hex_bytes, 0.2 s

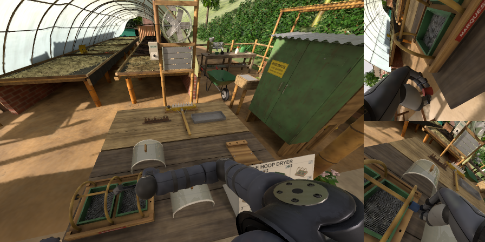R -164 626 281, -5 100 -1, -19 0 98, 0, tips 14 41 125, 24 48 125, 6 51 125, -10 40 64, -21 39 57. L -506 691 33, -48 86 -19, 23 -8 -97, 16, tips 15 -31 124, 24 -61 125, 6 -62 125, -10 -40 58, -21 -40 53. Base. Head -28 38. Camera 776, 0 62 78, 100 0 0

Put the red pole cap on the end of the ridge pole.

800800800800800800FFF8008008008008008008008008008008008008008008007AD7947607719AC806FE2800800800800800800800800800800800800800800800800800800800800
